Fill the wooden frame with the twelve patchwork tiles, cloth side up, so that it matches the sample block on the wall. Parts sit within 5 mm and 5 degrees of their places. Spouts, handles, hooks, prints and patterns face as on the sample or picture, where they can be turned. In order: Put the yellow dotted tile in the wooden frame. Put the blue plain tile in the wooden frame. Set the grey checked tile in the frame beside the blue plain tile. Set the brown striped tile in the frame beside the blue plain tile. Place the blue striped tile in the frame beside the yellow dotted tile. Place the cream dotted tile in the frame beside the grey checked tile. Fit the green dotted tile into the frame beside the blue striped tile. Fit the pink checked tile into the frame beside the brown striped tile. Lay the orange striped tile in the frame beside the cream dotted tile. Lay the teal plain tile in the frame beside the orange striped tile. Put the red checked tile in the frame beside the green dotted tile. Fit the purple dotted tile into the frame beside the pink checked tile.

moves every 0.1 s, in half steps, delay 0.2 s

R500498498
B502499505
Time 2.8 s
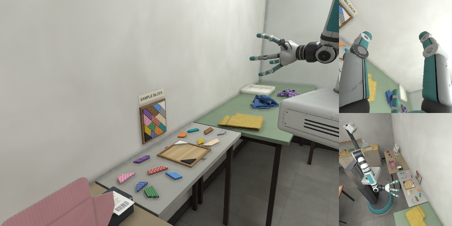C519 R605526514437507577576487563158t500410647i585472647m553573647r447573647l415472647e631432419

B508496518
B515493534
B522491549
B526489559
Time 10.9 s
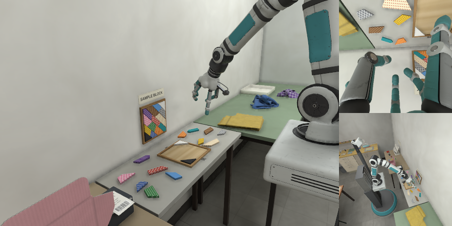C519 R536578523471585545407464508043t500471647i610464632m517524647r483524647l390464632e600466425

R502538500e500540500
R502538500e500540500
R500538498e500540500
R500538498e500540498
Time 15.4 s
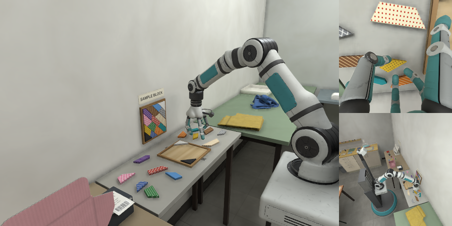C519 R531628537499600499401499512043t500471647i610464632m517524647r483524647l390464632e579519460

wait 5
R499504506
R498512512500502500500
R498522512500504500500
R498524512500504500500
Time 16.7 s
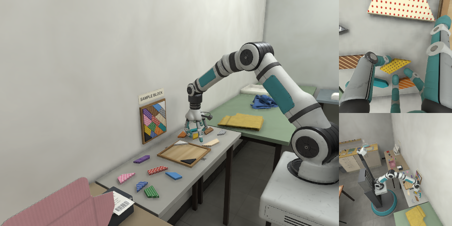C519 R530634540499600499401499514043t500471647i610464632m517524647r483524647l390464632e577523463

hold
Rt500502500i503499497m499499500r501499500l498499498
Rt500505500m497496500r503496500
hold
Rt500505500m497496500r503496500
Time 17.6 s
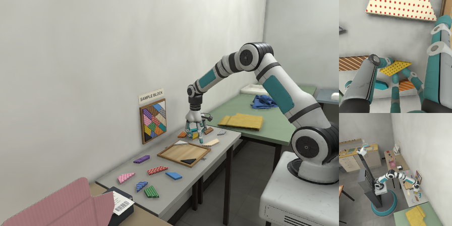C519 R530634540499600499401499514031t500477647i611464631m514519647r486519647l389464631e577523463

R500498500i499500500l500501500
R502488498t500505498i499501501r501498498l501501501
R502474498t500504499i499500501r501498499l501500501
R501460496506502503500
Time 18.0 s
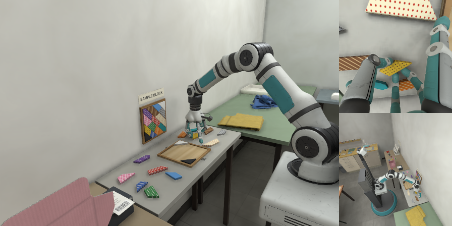C519 R530634540499600499401499514030t500477646i608465634m513518647r487519646l392465633e577523463

R498454489511506508500
R494458466523518518500
R488468443532530528500
R482472420532540536500
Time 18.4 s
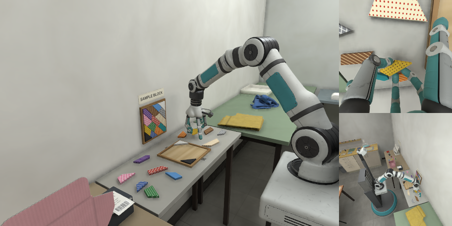C519 R529625537492599509403491521030t500477647i608465634m513519647r486519647l392465633e582515455

R476478406526548545500
R474486398514552547500
R474494396500550545500
R473500400484548532500m499497499r501497499l501500501
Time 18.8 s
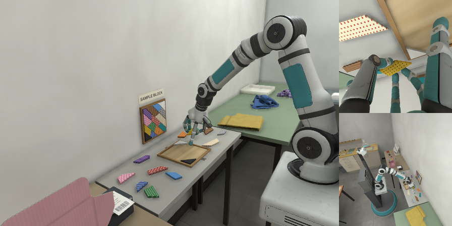C519 R523620518471589535423456547030t500477647i608465633m513519647r486519647l392464633e591502433

R472506406470546519500
R469512409460546507500
R471518412452546494500
R472518418451546481500
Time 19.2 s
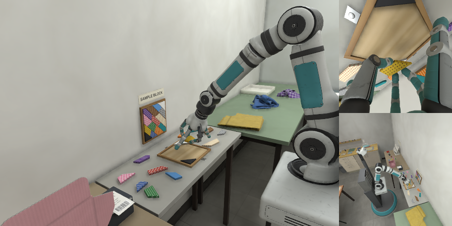C519 R516622496468590530454458578030t500477647i608465633m514519647r486518647l392464634e593499425

R473520424454542472500
R478518439463534469500
R488514465474522473500
R497508485485510483500
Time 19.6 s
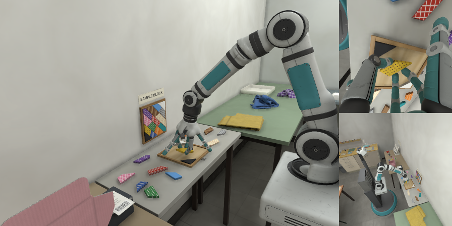C519 R511626479492599506478492597030t500477647i608465633m514519647r486518647l392464634e583503428

R499502496493502493500
hold
hold
hold
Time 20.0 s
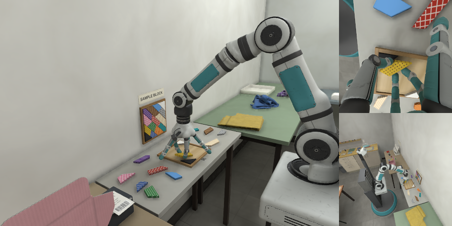C519 R510628477500600499482501598030t500477647i608465633m514519647r486518647l392464634e578505431

hold
R504498501
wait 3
R501502504492500499500
R499504506484500497500
R497508508478500496500
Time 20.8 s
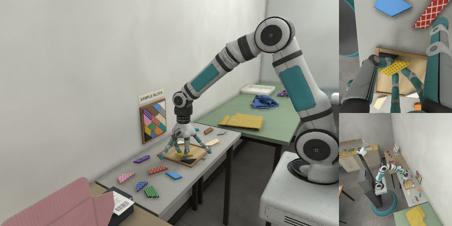C519 R511628477500600499482501598030t500477647i608465633m514519647r486518647l392464634e578505432

R497510508474500495500
R497514506480500496500
R499512504488500498500
R502508500
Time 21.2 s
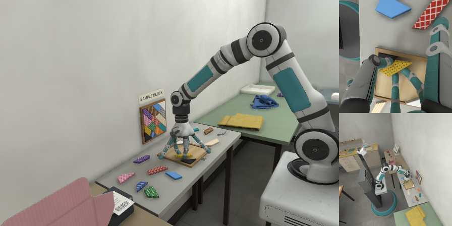C519 R510630478503598482482518597030t500477647i608465633m514519647r486518647l392464634e573510438

R502506500
hold
hold
hold
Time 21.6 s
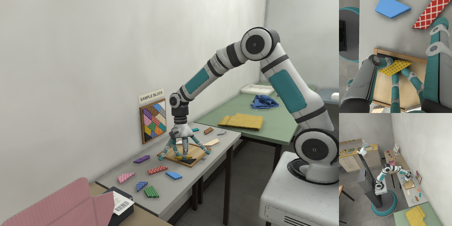C519 R510632478504598479482522596030t500477647i608465633m514519647r486518647l392464634e572511440

Rt500502499m500498500r500499500
Rt500501500m500499500r500499500
Rt500499500m500501500r500501500
Rm500501500r499501500
Rt500498500m501501500
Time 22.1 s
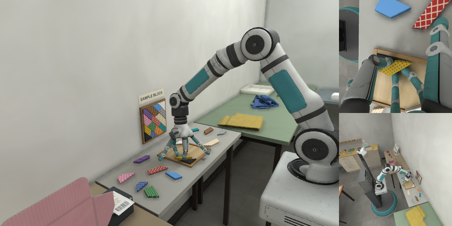C519 R510632478504598479482522596031t500477647i608465633m514519647r486519647l392464634e572511440

Rm501501500r499501500
Rt500498500m502502500r499501500
hold
Rm502502500
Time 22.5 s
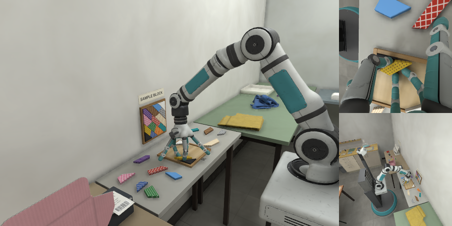C519 R510632478504598479482522596034t500475647i608465633m514520647r485520647l392464634e572511440

Rm502502500
hold
R502498498
R503498496
R501500492m499500500
R502500490
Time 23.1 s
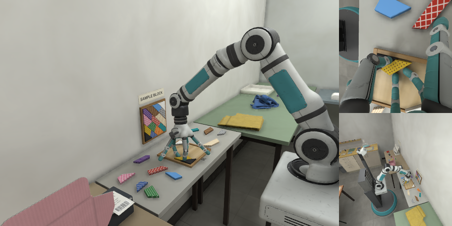C519 R510632478504598479482522596037t500474647i608465633m516522647r485521647l392464634e572511440

R504498491
R503494492m500498500
R503484496502500500500r500498499
R501472496513502504500m500496499
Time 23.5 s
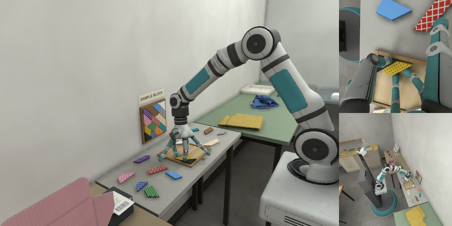C519 R510632477504598479482521596039t500474647i608465633m516524647r485523647l392464634e572510439

R501460494527504511500m500496499r500496499
R497454485535510520500m500496499r500497499
R485454473539518533500i502500498m499499500r500499500l498500498
R473458459533528544500i503499497m499500500r500501500l496499497
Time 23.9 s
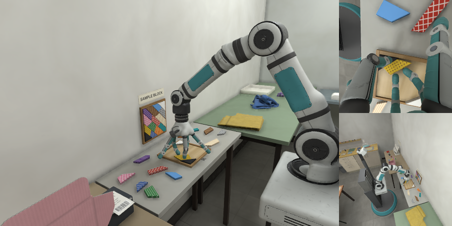C519 R509625476498600493484506598036t500474647i608465633m516521647r484520646l392464634e581504429

R461462446519536552500i504499497l496499496
R452468439506540556500m500501500
R449476434494540554500l497499497
R447486434482540544500i502499498
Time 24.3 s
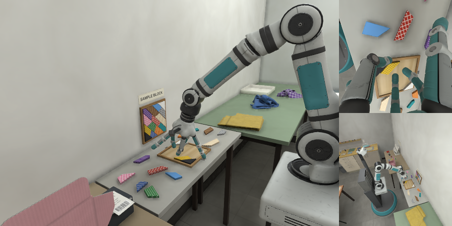C519 R501617466466592518510485598036t500474647i610464632m515520647r485521646l390464632e595497416

R443498435472540530500
R441510435466538510500i501500499
R443520435461538493500
R442528437461540479500
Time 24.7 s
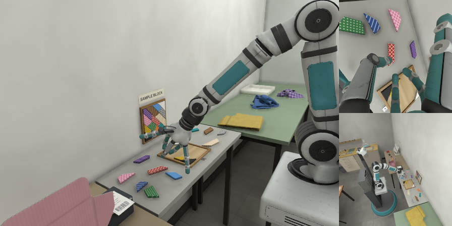C519 R488615452447583519542505591036t500474647i612463630m515521647r484521646l388463629e593498414

R440534437464542465500
R443538441469540456500
R453536453478536453500
R467528466485526459500
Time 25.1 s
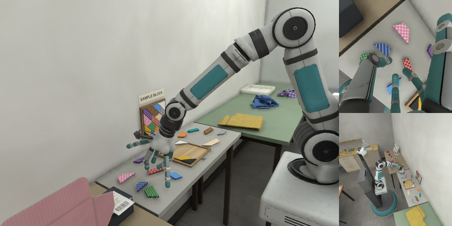C519 R475622438470595508570516570036t500474647i612464629m515521647r484521646l388463629e572505416

R483518481491514470500
R493510493497506483500
R500504500499502494500
hold
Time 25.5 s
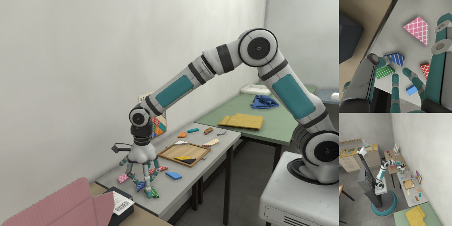C519 R469628431497600501583502556036t500474647i612464629m515521647r484521646l388463629e558513417

hold
R502496500
hold
hold
